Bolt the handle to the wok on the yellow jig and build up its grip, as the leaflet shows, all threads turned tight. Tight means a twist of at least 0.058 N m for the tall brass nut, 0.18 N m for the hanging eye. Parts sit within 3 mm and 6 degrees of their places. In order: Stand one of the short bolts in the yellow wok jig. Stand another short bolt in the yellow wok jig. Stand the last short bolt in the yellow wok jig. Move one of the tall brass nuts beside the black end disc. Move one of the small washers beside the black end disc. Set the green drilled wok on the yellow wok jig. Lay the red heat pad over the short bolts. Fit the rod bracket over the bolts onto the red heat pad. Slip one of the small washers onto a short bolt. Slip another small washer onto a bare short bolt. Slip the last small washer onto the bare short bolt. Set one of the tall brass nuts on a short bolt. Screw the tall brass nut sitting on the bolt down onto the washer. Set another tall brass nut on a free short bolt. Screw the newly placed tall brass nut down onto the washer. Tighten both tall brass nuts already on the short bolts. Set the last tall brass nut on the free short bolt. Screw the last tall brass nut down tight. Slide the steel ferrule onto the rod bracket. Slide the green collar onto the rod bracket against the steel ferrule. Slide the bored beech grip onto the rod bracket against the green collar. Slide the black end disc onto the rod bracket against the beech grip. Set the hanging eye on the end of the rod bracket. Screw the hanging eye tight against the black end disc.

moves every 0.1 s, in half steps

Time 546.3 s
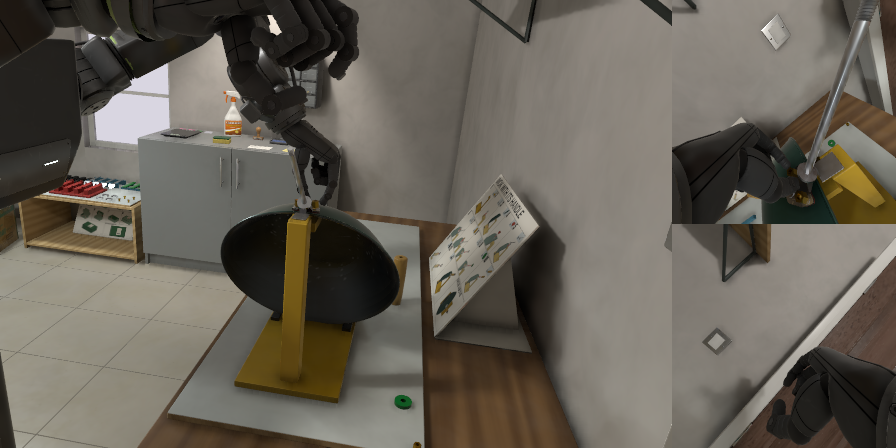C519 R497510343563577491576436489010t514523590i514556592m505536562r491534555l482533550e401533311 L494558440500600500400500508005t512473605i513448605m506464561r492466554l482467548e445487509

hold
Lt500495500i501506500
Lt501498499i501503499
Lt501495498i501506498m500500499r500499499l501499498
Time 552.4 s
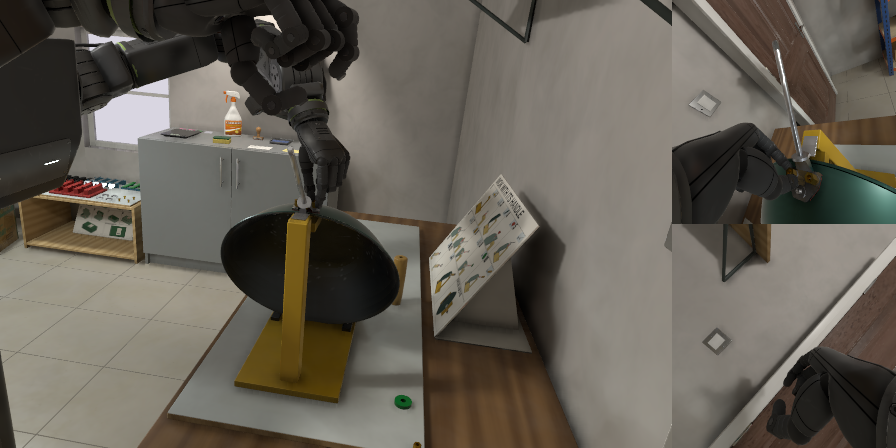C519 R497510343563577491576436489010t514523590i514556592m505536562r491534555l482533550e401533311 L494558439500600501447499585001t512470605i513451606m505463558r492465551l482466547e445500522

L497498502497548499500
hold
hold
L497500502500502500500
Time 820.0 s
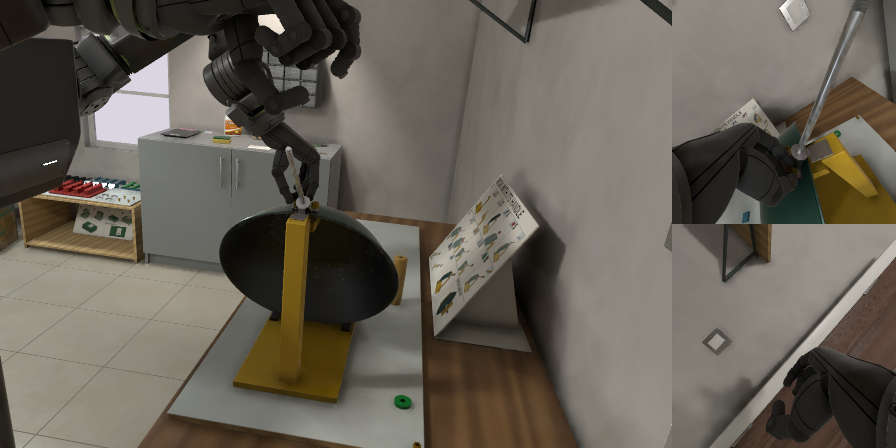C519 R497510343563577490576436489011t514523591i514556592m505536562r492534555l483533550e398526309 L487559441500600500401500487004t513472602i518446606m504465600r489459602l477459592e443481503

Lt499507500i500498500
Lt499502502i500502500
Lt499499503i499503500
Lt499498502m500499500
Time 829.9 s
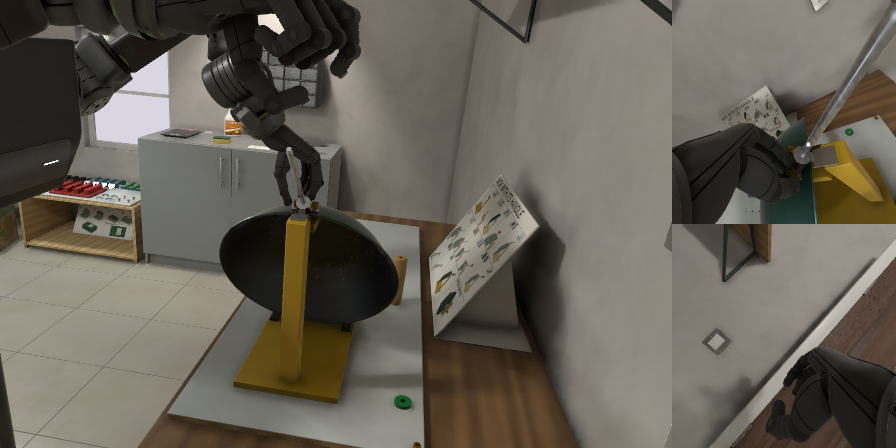C519 R497510343563577490576436489011t514523591i514556592m505536562r492534555l483533550e398526309 L487559441500600500405500468014t513474605i517447605m504448605r489447602l476446592e443480498

Lt500494500i501503500m500505500r500506500l500505500
hold
Lt500494500i500503501m500505500r500506500l501506500
Lt500498500i500504501m500505500r500506500l501506500
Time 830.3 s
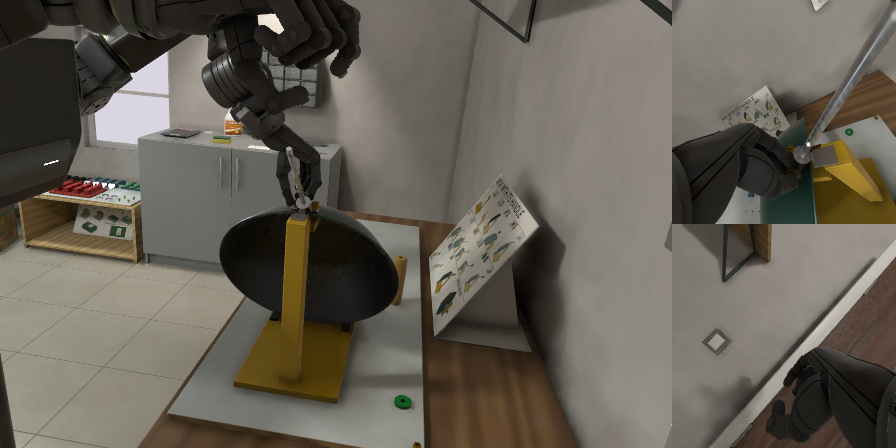C519 R497510343563577490576436489011t514523591i514556592m505536562r492534555l483533550e398526309 L487559441500600500405500468007t513470605i518450605m504452605r489452602l476450592e443480498

Lt500500499i500505500m500505500l500505500
Li500501499m500505500l500504500
Lt501486495i499507497m500501498r500502500
Lt503474489i499513495m500503497
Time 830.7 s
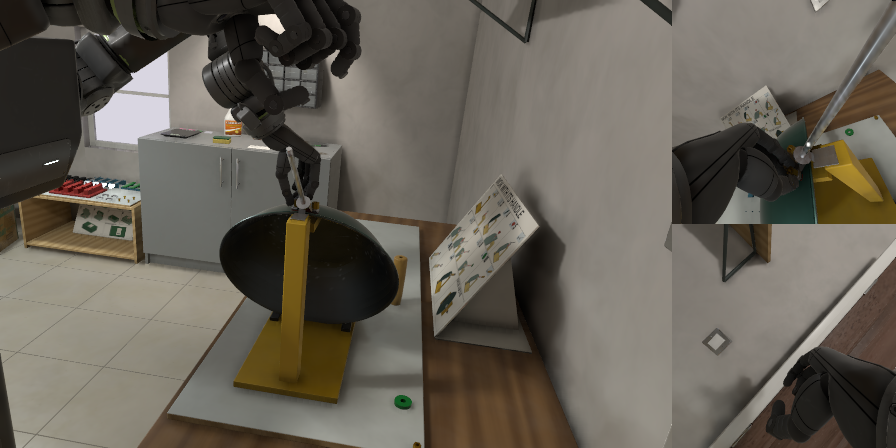C519 R497510343563577490576436489011t514523591i514556592m505536562r492534555l483533550e398526309 L487559441500600500405500468003t512470604i518451605m504458605r489457603l477456592e443480498

Lt505465482i499518492m500505496l500501500
Lt505468483i499519491
Li499521490
Lt506471484i502522490
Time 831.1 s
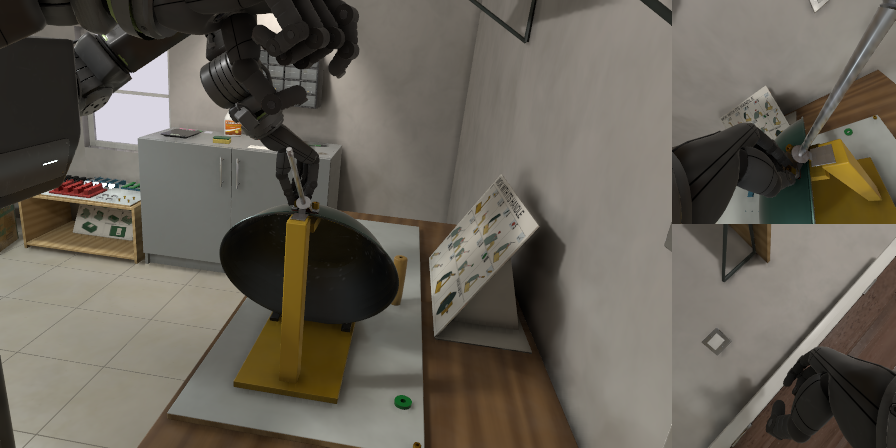C519 R497510343563577490576436489011t514523591i514556592m505536562r492534555l483533550e398526309 L487559440500600500405500468000t511466604i516450606m503461602r489458603l477457592e443480497

hold
hold
hold
hold
hold
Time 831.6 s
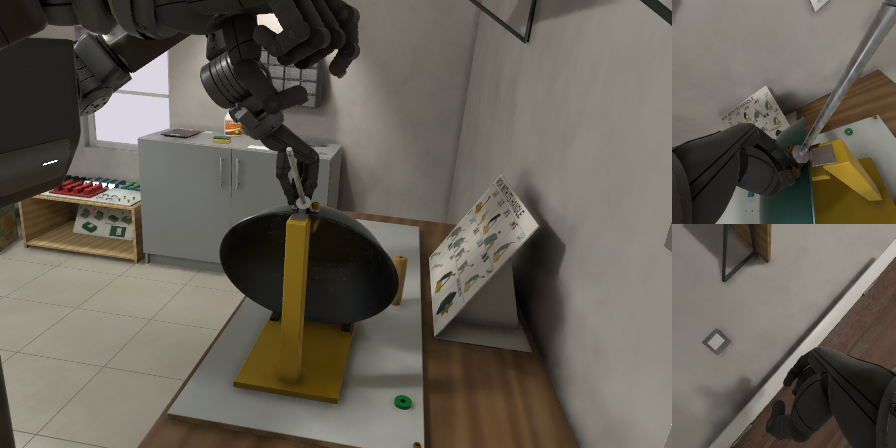C519 R497510343563577490576436489011t514523591i514556592m505536562r492534555l483533550e398526309 L487559440500600500405500468000t511466604i517450606m503461602r489458603l477457592e443480497

hold
hold
hold
hold
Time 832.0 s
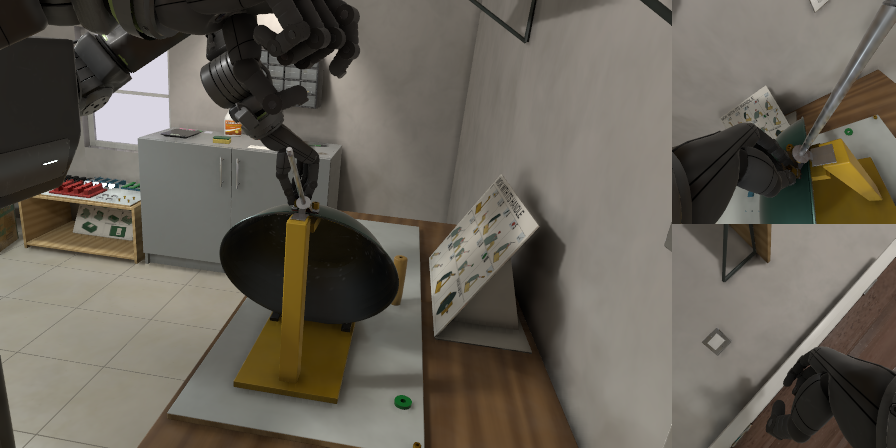C519 R497510343563577490576436489011t514523591i514556592m505536562r492534555l483533550e398526309 L487559440500600500405500468000t511466604i517450606m503461602r489458603l477457592e443480498

hold
hold
hold
hold
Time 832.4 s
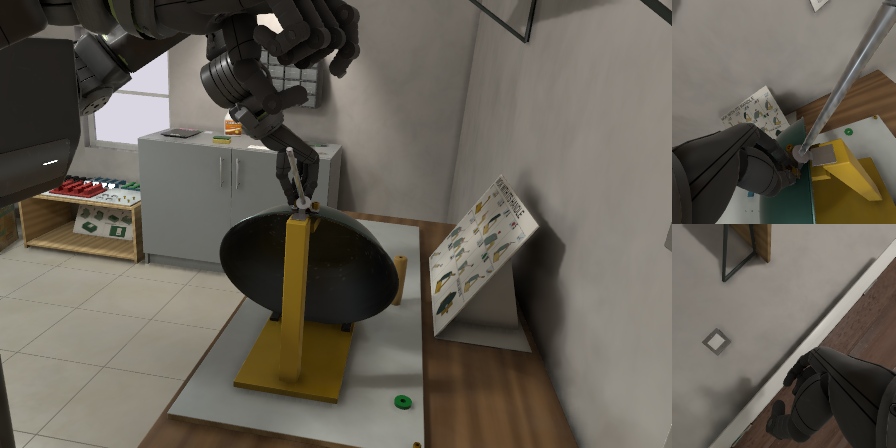C519 R497510343563577490576436489011t514523591i514556592m505536562r492534555l483533550e398526309 L487559440500600500405500468000t511466604i517450606m503461602r489458603l477457592e443480498

hold
hold
hold
hold
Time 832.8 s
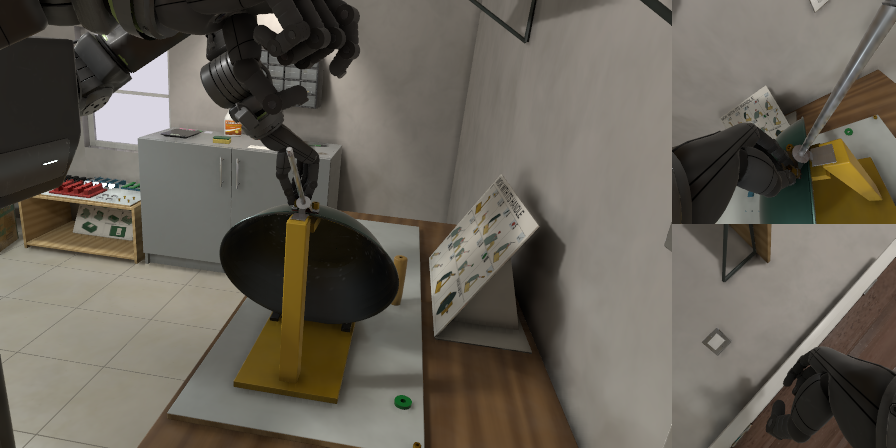C519 R497510343563577490576436489011t514523591i514556592m505536562r492534555l483533550e398526309 L487559440500600500405500468000t511466604i517450606m503461602r489458603l477457592e443480498

hold
hold
hold
hold
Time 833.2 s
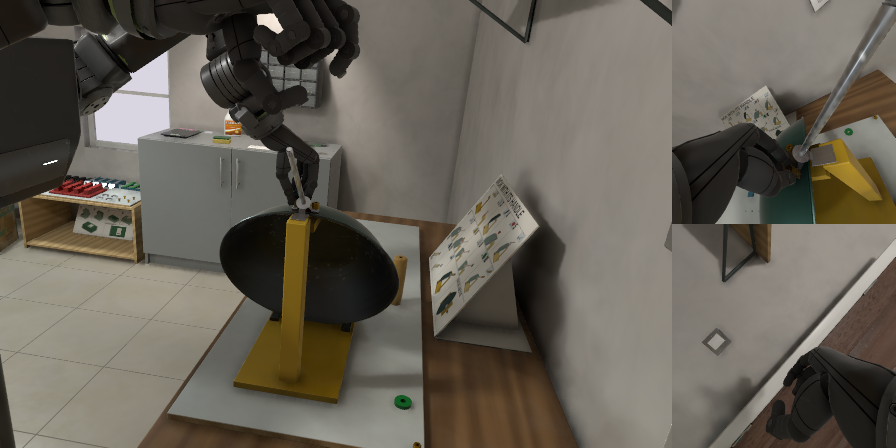C519 R497510343563577490576436489011t514523591i514556592m505536562r492534555l483533550e398526309 L487559440500600500405500468000t511466604i517450606m503461602r489458603l477457592e443480498

hold
hold
hold
hold
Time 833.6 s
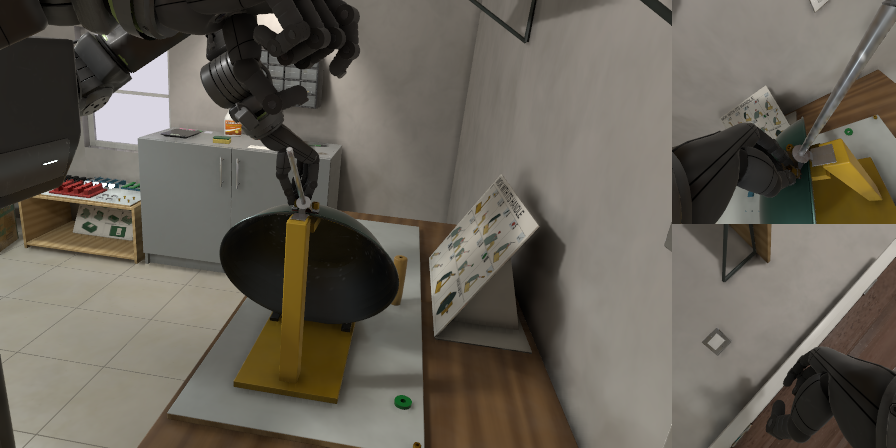C519 R497510343563577490576436489011t514523591i514556592m505536562r492534555l483533550e398526309 L487559440500600500405500468000t511466604i517450606m503461602r489458603l477457592e443480498

hold
hold
hold
hold
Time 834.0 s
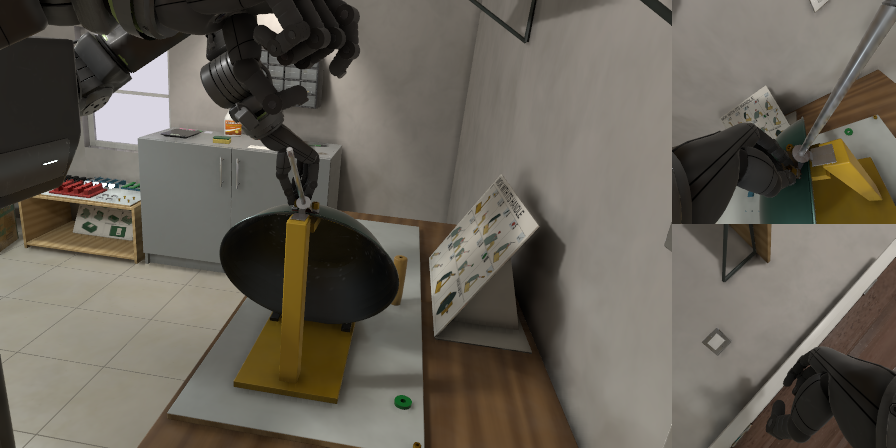C519 R497510343563577490576436489011t514523591i514556592m505536562r492534555l483533550e398526309 L487559440500600500405500468000t511466604i517450606m503461602r489458603l477457592e443480498

hold
hold
hold
hold
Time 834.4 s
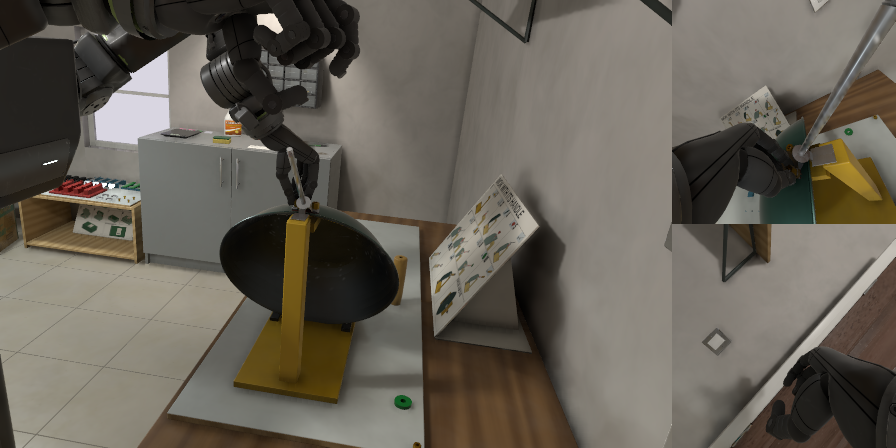C519 R497510343563577490576436489011t514523591i514556592m505536562r492534555l483533550e398526309 L487559440500600500405500468000t511466604i517450606m503461602r489458603l477457592e443480498

Li500523489
hold
hold
hold
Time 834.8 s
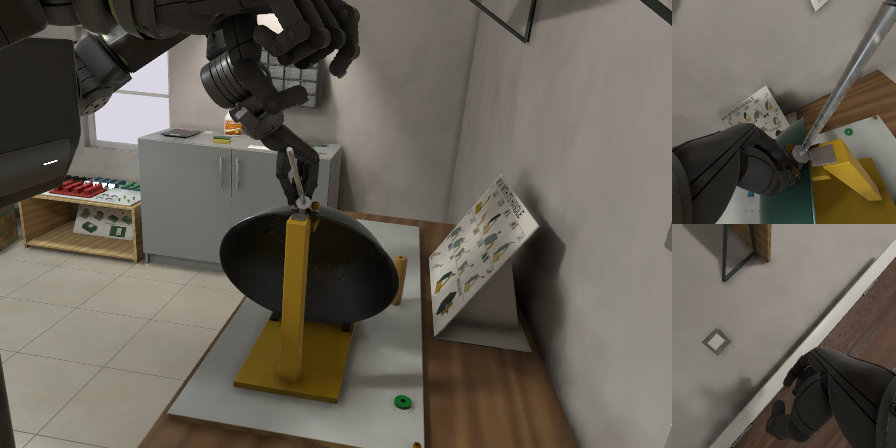C519 R497510343563577490576436489011t514523591i514556592m505536562r492534555l483533550e398526309 L487559440500600500405500468000t511466604i517450606m503461602r489458603l477457592e443480498

hold
Lt506472485
hold
hold
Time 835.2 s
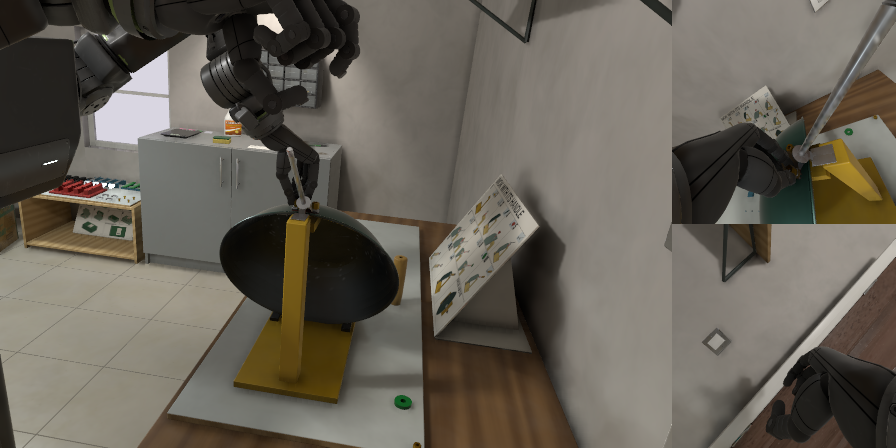C519 R497510343563577490576436489011t514523591i514556592m505536562r492534555l483533550e398526309 L487559440500600500405500468000t511466604i517450606m503461602r489458603l477457592e443480498

hold
hold
hold
hold
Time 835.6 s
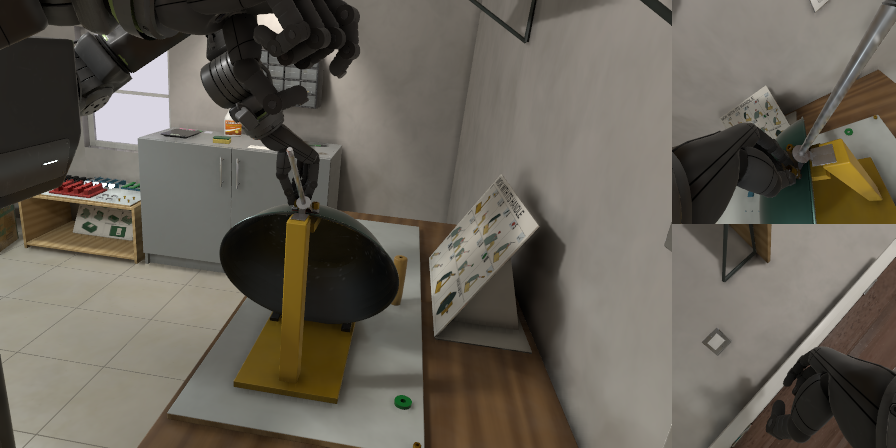C519 R497510343563577490576436489011t514523591i514556592m505536562r492534555l483533550e398526309 L487559440500600500405500468000t511466604i517451606m503461602r489458603l477457592e443480498

hold
hold
hold
hold
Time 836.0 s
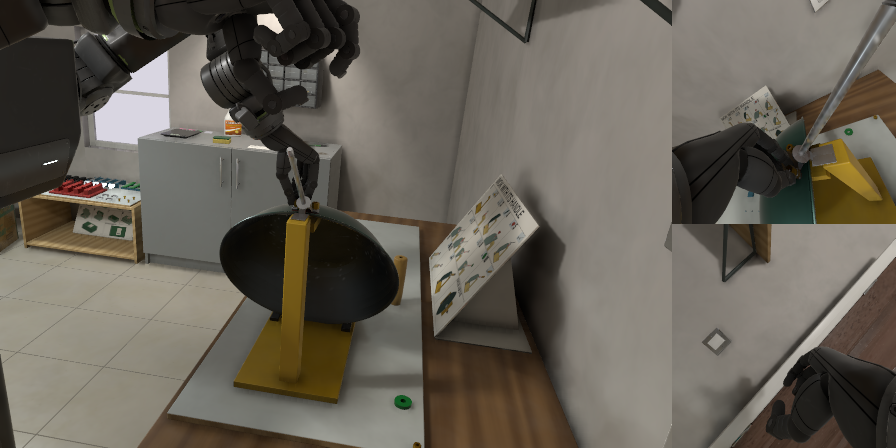C519 R497510343563577490576436489011t514523591i514556592m505536562r492534555l483533550e398526309 L487559440500600500405500468000t511466604i517451606m503461602r489458603l477457592e443480498

hold
hold
hold
hold
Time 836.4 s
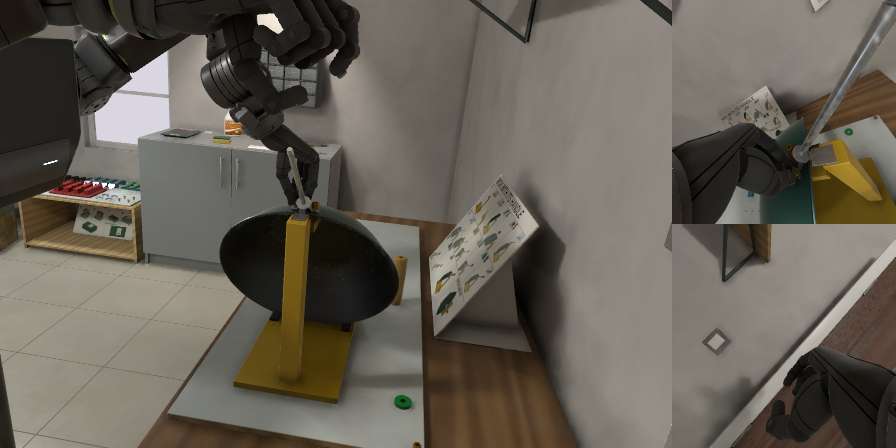C519 R497510343563577490576436489011t514523591i514556592m505536562r492534555l483533550e398526309 L487559440500600500405500468000t511466604i517451606m503461602r489458603l477457592e443480498

hold
hold
hold
hold
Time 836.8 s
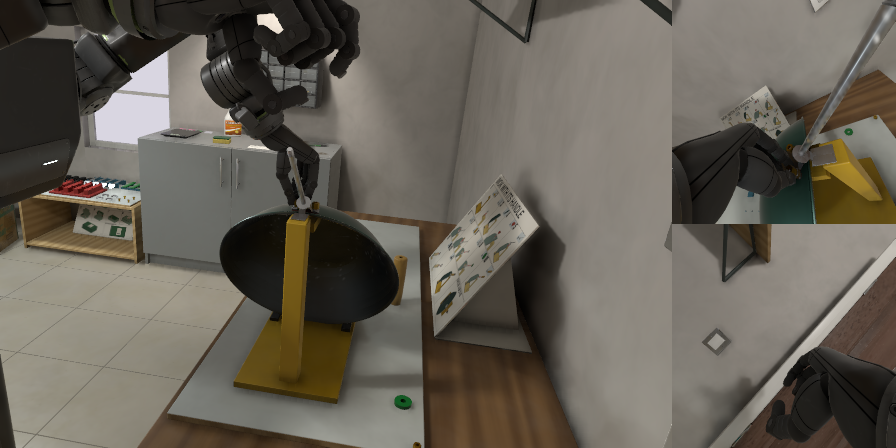C519 R497510343563577490576436489011t514523591i514556592m505536562r492534555l483533550e398526309 L487559440500600500405500468000t511466604i517451606m503461602r489458603l477457592e443480498

hold
hold
hold
hold
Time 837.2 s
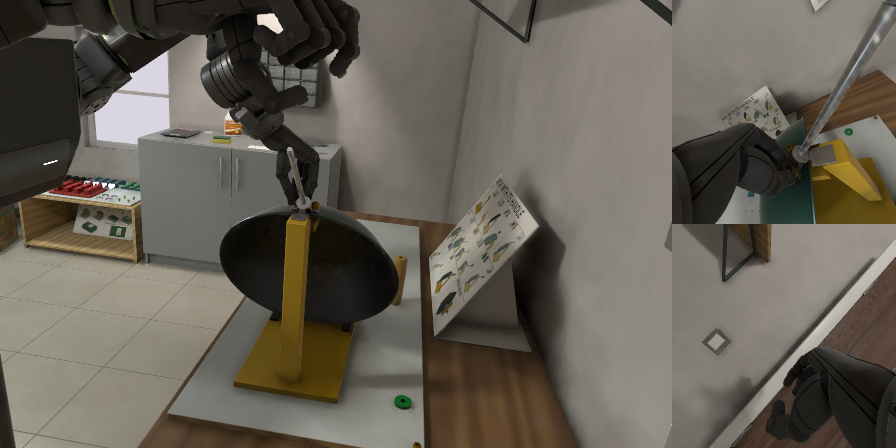C519 R497510343563577490576436489011t514523591i514556592m505536562r492534555l483533550e398526309 L487559440500600500405500468000t511466604i517451606m503461602r489458603l477457592e443480498

hold
hold
hold
hold
